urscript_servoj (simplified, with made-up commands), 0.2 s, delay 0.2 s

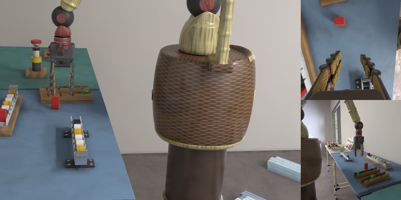R joints -5 23 40 92 2 25 86, 552 50 118, 0 1 -100, -99 -14 0, 50. Torso joints 398. Camera 229 1807 668, -1 -95 -31, -100 -1 7
servoj([-0.0871, 0.3953, 0.6906, 1.6132, 0.0274, 0.4343, 1.4925])
rq_move(158)
set_torso([0.398])

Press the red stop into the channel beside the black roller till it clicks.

servoj([0.0651, 0.4899, 0.6553, 1.5038, 0.0065, 0.4851, 1.3908])
